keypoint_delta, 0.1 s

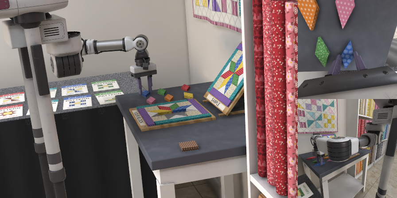R -72 598 2184, 0 100 0, -92 0 -39, 38. Base. Camera 619, -3 28 96, 100 9 0

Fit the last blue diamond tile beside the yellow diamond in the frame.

R501490499495500498503500501 B500500500
